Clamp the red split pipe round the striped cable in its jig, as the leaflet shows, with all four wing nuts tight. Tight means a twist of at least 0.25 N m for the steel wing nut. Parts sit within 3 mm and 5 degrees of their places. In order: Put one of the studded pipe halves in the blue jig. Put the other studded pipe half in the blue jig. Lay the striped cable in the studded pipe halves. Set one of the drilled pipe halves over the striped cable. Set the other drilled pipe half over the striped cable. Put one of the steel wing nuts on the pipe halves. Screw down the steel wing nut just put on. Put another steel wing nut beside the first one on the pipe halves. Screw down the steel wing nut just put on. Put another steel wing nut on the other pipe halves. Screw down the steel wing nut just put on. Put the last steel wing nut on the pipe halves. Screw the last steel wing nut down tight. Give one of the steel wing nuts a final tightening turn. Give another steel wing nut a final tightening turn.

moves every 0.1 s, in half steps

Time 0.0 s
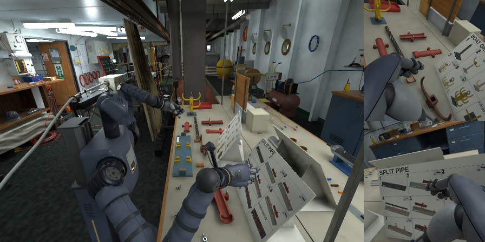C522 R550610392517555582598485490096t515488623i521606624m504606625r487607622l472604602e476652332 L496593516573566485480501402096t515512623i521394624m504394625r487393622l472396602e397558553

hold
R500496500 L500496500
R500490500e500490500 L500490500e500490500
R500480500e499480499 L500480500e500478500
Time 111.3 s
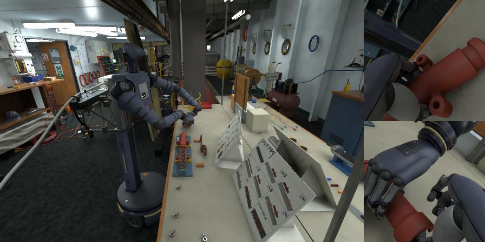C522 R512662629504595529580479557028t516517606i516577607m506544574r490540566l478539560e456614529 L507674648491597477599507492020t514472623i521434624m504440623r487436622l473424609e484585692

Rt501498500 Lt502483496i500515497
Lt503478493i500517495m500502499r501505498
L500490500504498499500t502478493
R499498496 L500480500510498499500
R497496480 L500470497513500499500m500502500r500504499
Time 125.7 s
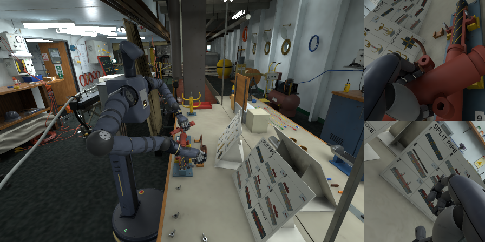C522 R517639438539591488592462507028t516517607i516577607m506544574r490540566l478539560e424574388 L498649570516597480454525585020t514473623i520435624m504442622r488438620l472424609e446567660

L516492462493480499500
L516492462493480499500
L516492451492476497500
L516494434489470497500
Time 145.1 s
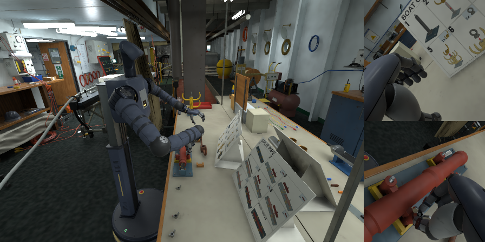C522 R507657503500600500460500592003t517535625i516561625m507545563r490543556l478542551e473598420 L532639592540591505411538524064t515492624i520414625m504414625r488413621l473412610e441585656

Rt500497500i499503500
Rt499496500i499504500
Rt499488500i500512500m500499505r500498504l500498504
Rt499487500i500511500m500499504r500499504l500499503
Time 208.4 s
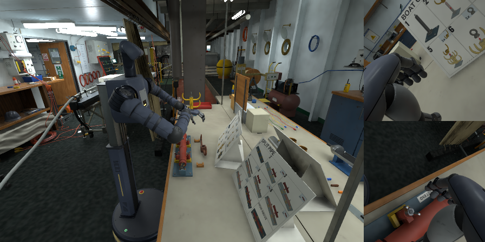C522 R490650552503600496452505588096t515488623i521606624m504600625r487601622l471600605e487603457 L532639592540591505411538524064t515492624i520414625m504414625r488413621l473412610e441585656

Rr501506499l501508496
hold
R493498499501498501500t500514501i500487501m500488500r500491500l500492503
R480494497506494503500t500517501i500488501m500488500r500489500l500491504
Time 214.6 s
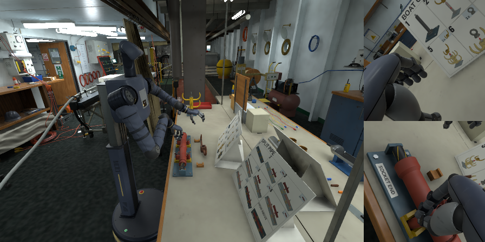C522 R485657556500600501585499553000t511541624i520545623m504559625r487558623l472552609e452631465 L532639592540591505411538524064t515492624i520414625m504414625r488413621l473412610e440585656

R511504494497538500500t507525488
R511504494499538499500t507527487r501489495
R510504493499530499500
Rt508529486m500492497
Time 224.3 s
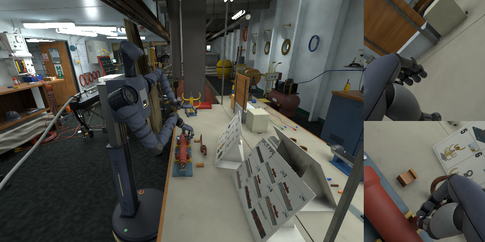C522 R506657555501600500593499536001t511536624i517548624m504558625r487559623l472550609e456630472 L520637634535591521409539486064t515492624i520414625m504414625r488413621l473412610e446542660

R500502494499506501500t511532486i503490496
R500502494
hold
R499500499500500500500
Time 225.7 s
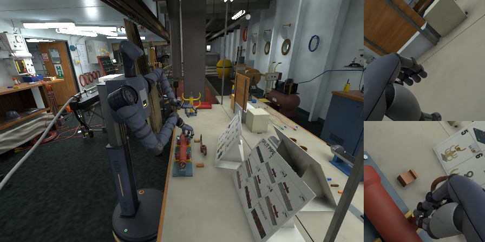C522 R506657555501600500592499539001t512537624i523547624m505558625r488559622l472550609e456630472 L520637633535591521409539486064t515492624i520414625m504414625r488413621l473412610e446542660

R501502496499496501500t500499500i500501500m500502500r500501500l500502500
Rt500498500i502505501m500503500r500503500l500503500
R501496496500502500500t500501499i500499499m500501500r500500499l500501500
R500480494500510500500t500500499i500500499m500501500r500501500l500501500e506496503
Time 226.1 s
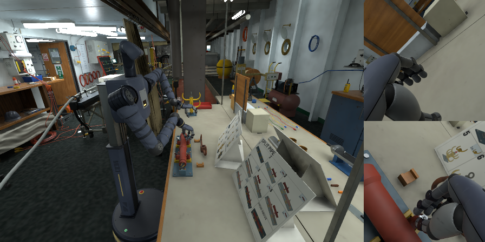C522 R506657555500600500591500540006t512534625i524550625m505560625r488561622l472552609e456629471 L520637634535591521409539486064t515492624i520414625m504414625r488413621l473412610e446542660

R499466484501504499500t501493500i501511500m500508500r500507500l499510500e524488482
R496460467504482493500t502492500i499513500r500508500l500514500e530484439
R496466448507462487500t502494500i498514500m500505500r500504499e520484404
R494480438507448484500i498508501l500507500e499486388
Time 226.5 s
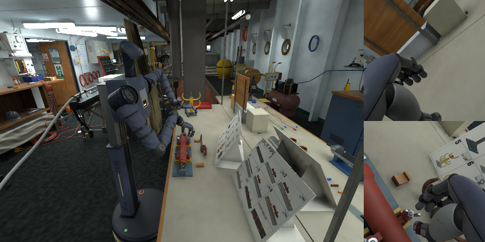C522 R506649548506600503586493550021t514528624i523561625m505567625r488568622l472564609e461626459 L520637634535591521409539486064t515492624i520414625m504414625r488413621l473412610e446542660

R493492434506442486500t501500500i498504501l501504500e493478383
R493496434503442486500
R496498436500442486500 L500500500
R496500436497442489500
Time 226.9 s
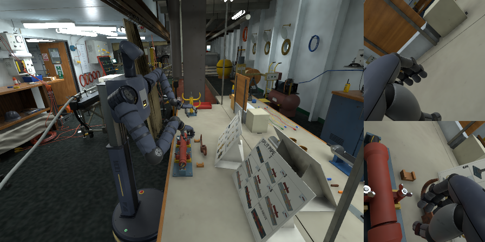C522 R505648534515598509555484582023t515528624i522565626m505566625r488566621l473568609e461619434 L520637633535591521409539486064t515492624i520414625m504414625r488413621l473412610e446542660

R497502438496444493500
R497502443493448496500
R499502448490452499500
R499502451490456501500
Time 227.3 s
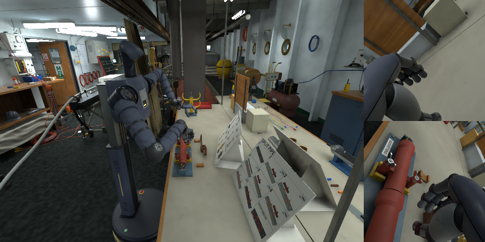C522 R504648521515598510518487598022t515528624i521565626m505566625r488566621l473568609e466603419 L520637633536591521409539486064t515492624i520414625m504414625r488413621l473412610e446542660

R499502453490458504500
R500504455490458507500
R500504455489458508500
R500504452489456508500
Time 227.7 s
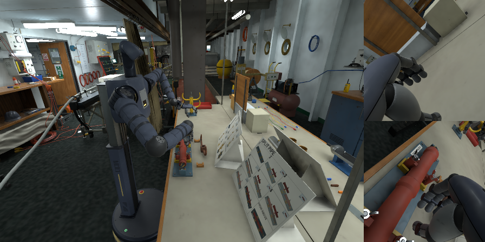C522 R503649511509599506486495599022t515528624i521565626m505566625r488566621l473568609e470594414 L520637633535591521409539486064t515492624i520414625m504414625r488413621l473412610e446542660

R499504453490456510500
R499504459490460510500
R500506469493468510500
R500510480496480507500
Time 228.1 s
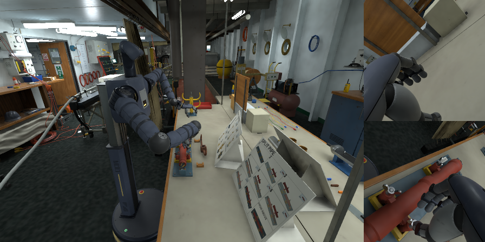C522 R503650502501600502458499591022t515528624i521565626m505566625r488566621l473568609e473591416 L520637633535591521409539486064t515492624i520414625m504414625r488413621l473412610e446542660

R499510490496490504500
R499506496
R500502500500498500500
R500500500
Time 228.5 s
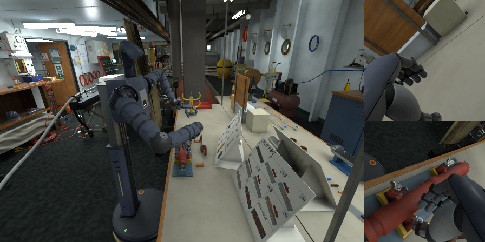C522 R503651501499600500454499589022t515528624i521565626m505566625r488566621l473568609e474591417 L520637633535591521409539486064t515492624i520414625m504414625r488413621l473412610e446542660

hold
R500506500
R503520503499498499500
R504528504
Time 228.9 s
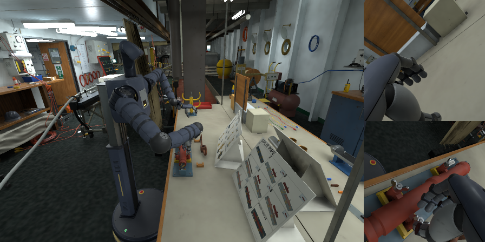C522 R503653501500600500453500588022t515528624i521565626m505566625r488566621l473568609e474592417 L520637633535591521409539486064t515492624i520414625m504414625r488413621l473412610e446542660

R503526503
R500520500
R499510499
hold
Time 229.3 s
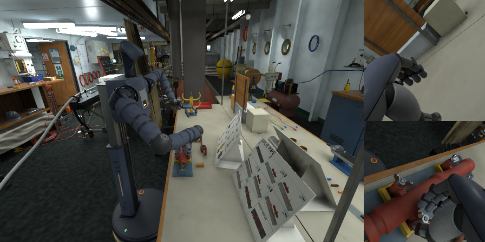C522 R503658501500600500453500588022t515528624i521565626m505566625r488566621l473568609e474594419 L520637633535591521409539486064t515492624i520414625m504414625r488413621l473412610e446542660

R500500500t500504500i500496500m499498501r500497500l500497500
Rt500505500i500494500m499496501r500495500l500495500
Rt500505500m500496500l500495500
Rt500504500i500494500m500494500r500495500l500495500
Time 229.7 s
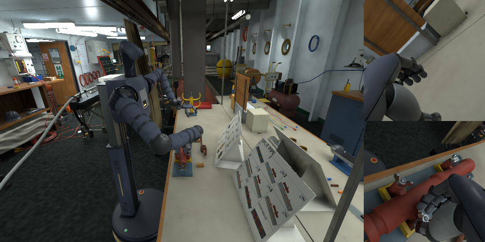C522 R503658501500600500453500588014t515532624i521560626m504563626r488562622l472563609e474594419 L520637633535591521409539486064t515492624i520414625m504414625r488413621l473412610e446542660

Rt500504500i500494500m500494500r500495500l500495500
Rt500504500i500494500m500495500r500495500l500495500
Rt500504500i499493499m500500499r500495500l500495500
Rt500504500r500495500l500494500
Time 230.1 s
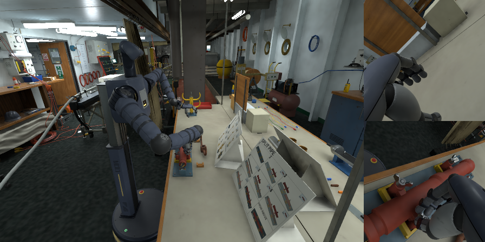C522 R503657501500600500453500588005t515537624i521554626m504559626r488556622l472557609e474594419 L520637633535591521409539486064t515492624i520414625m504414625r488413621l473412610e446542660

Rt500504500i500499499r500495500
Rt500504499i500496499m500498500r500495500l500496500
Rt502514494i499490496m500495498r500497499
Rt503524489i498483493m501492497r501495498
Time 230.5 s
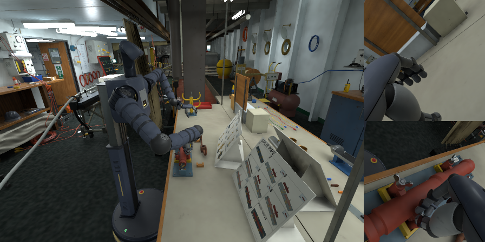C522 R503657501500600500453500588002t515539624i521553626m504559625r487554622l472552609e474594419 L520637633535591521409539486064t515492624i520414625m504414625r488413621l473412610e446542660

Rt504528487i498482492m501492497r501494497
R501500499500504500500i499482492
R500500500500526500500
R500500503500552500500t503526487e473496470
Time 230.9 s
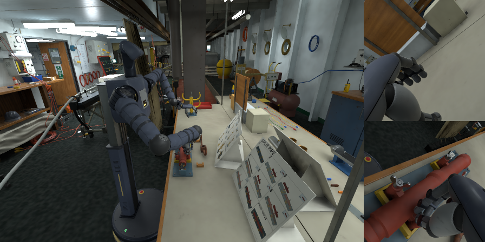C522 R503658502500600500465500594000t516540624i523553626m505558625r488553622l472552609e472594417 L520637633535591521409539486064t515492624i520414625m504414625r488413621l473412610e446542660

R500500503500566500500
R500500503500570500500
R501500504500572500500
R501500504500570500500
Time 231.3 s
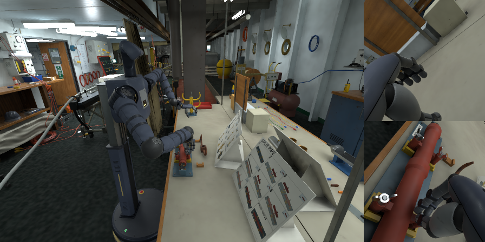C522 R503658503500600500516500599000t516540624i523553626m505558625r488553622l472552609e465595411 L520637633535591521409539486064t515492624i520414625m504414625r488413621l473412610e446542660

R503500503499570499500
R503500503499570499500
R503500503500570500500
R504500501501570499500
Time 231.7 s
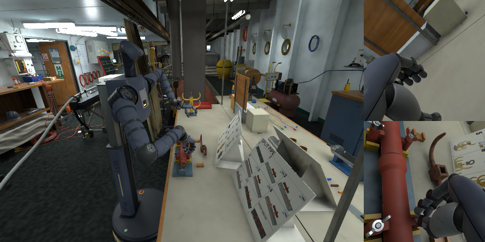C522 R504658505500600500562501579000t515539624i523552626m505558625r487555622l472552609e458602411 L520637633535591521409539486064t515492624i520414625m504414625r488413621l473412610e446542660

R504500499501558499500
R504500499500544500500r501492496
R504500499499538501500
R503500497500536500500t505528487i497486493
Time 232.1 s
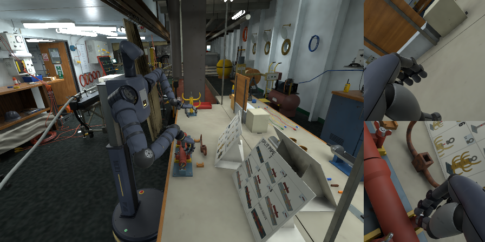C522 R504657505500600500584500555001t514538624i523550625m505558625r487557623l472552609e454610416 L520637633535591521409539486064t515492624i520414625m504414625r488413621l473412610e446542660

R503500497500534500500
R504500496499534501500
R504500496497536500500t507528487i495493497r502489495
R506500494499536499500i497498499m500491496r502487494
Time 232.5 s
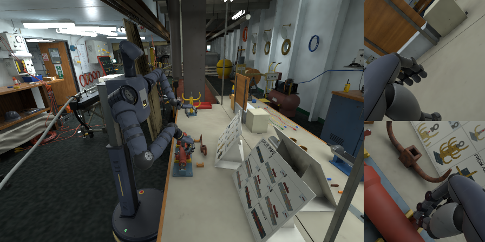C522 R504657506500600500594500533000t512539624i522543622m505559625r487560623l472552609e452616421 L520637634535591521409539486064t515492624i520414625m504414625r488413621l473412610e446542660

R506500494500524500500
Rt510529487i499501500r501486493
hold
hold
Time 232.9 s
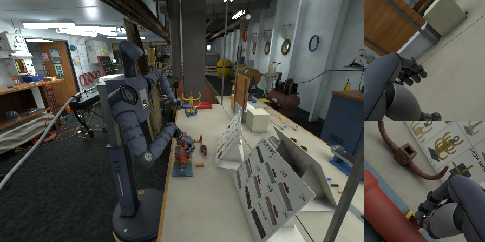C522 R505657506500600500596500528000t510538624i520543622m504559625r486560623l472552609e451618424 L520637634536591521409539486064t515492624i520414625m504414625r488413621l473412610e446542660

Rt512529486i500502501r502486494
R501500499500500500500
hold
Rt514529486i500503502
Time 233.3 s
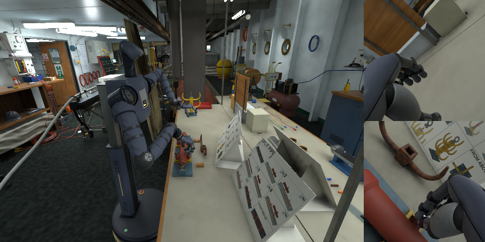C522 R504657506500600500596500529000t511539624i520543622m504559625r487560623l472552609e451618424 L520637633536591521409539486064t515492624i520414625m504414625r488413621l473412610e446542660

hold
R500500500500500500500
hold
hold
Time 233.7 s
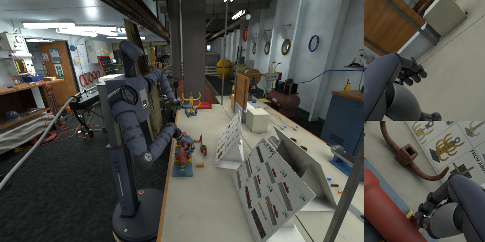C522 R504657506501600500595499530000t511539624i520543623m504559625r487560623l472552609e451618423 L520637633535591521409539486064t515492624i520414625m504414625r488413621l473412610e446542660

Rt513528486i500503501
Rt514528486i501504501m500490495r502486493
R501500499500500500500t507514495i501503501m500495498r501493497
R506500494499496501500t499499500i501501501m500499500r500500501
R507500493499496501500t499497500i501503501m500501500r500502500l500502500
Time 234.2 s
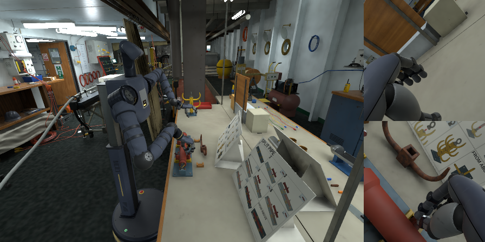C522 R505657506500600500595500532000t511537624i521543623m504559625r487561623l472552609e451617423 L520637633536591521409539486064t515492624i520414625m504414625r488413621l473412610e446542660

Rt499496500i501505501m500503500r500503500l500503500
R504494493500504500500t500496499i501508501m500505500r500504499l500505500
R503478492500508500500t501493500i501516502m500508500r500507500l499510500
R500464492499500499500t502493500i500521503m500508500r500506499l500513500
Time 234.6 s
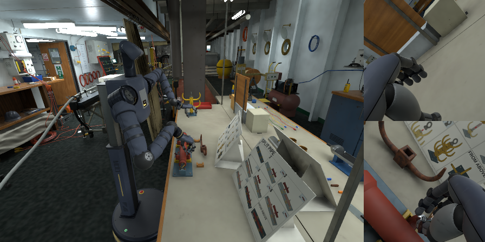C522 R505654505500600500595500530014t511531623i522553623m504566625r487566623l472559609e451617423 L520637633535591521409539486064t515492624i520414625m504414625r488413621l473412610e446542660

R490462496500478500500t503495501i499519502m500503500r501502499
R480470497499456501500i499509501m500498500r501499499
R477480497500444500500t502499501
R476490496501440501500t502501500i500498500
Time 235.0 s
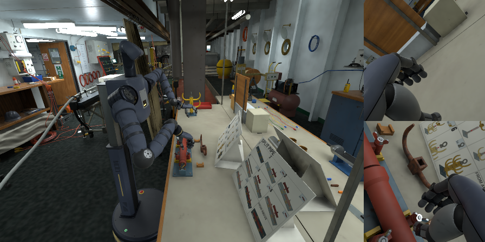C522 R501648504500600499580500560024t513527624i521566625m504566625r488567621l472568609e453610415 L520637633536591521409539486064t515492624i520414625m504414625r488413621l473412610e446542660

R477496494501438501500r500499500
R477498494501438501500
R477498494501442501500
R477500497501444501500
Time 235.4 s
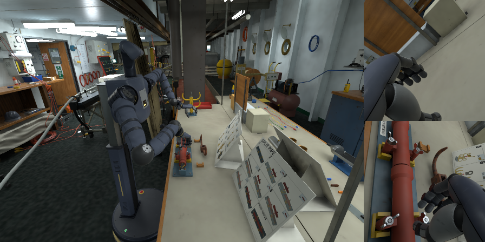C522 R496648503500600500545500589022t515528624i521565625m504565625r488566621l472568609e455600408 L520637633535591521409539486064t515492624i520414625m504414625r488413621l473412610e446542660

R479502496500446500500
R480502494500448500500
R480502494500448503500
R480502497500448503500
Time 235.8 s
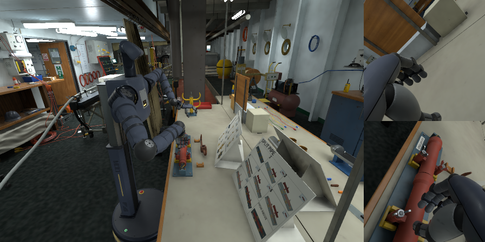C522 R491648502500600500507501600022t515528624i521565625m504565625r488566621l472568609e459594406 L520637633535591521409539486064t515492624i520414625m504414625r488413621l473412610e446542660

R480502497500446500500
R479502496500444500500
R477504494500442500500e528490514
R479504496500448500500
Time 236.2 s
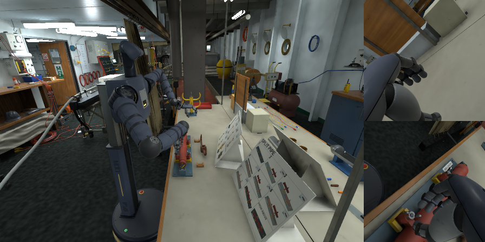C522 R487649501500600500465501594022t515528624i521565625m504565625r488566621l472568609e464592408 L520637633535591521409539486064t515492624i520414625m504414625r488413621l473412610e446542660

R483504497500456500500
R489508497500466503500
R493512499499480501500
R497510500500490500500
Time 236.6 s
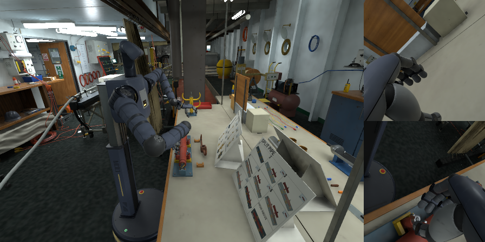C522 R484651501500600500446500584022t515528624i521565625m504565625r488566621l472568609e468592412 L520637633535591521409539486064t515492624i520414625m504414625r488413621l473412610e446542660

R499504499
hold
hold
hold
R497514503500498500500
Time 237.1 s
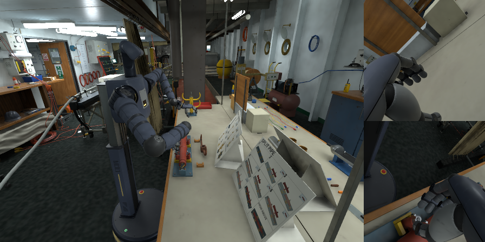C522 R484651501500600500445500583022t515528624i521565625m504565625r488566621l472568609e468593412 L520637633535591521409539486064t515492624i520414625m504414625r488413621l473412610e446542660

R496528504
R497530503500498500500
R500524500
R499514499
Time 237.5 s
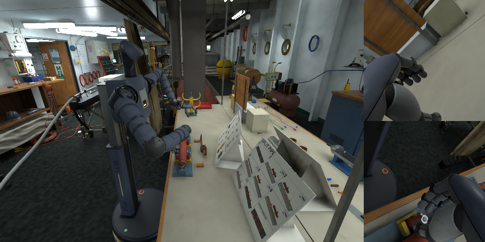C522 R484657501500600500444500583022t515528624i521565625m504565625r488566621l472568609e467595413 L520637633535591521409539486064t515492624i520414625m504414625r488413621l473412610e446542660

hold
R500500500
Rt500503500i500497500m500496500r500496500l500495500
Rt500504500m500495500r500495500l500494500
Ri500497500m500495500r500495500
